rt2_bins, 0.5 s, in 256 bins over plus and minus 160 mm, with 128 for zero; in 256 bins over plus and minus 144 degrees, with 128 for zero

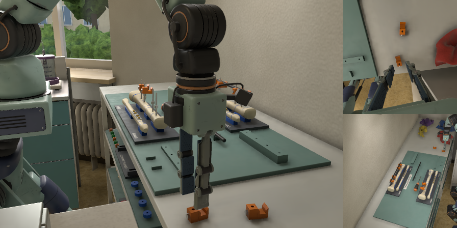R 335 -395 65, 0 0 -100, 9 -100 0, 40. Base. Camera 131 -843 357, 32 90 -29, 94 -34 0

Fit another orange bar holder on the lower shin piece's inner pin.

0 129 130 104 128 128 127 180 128 128 128
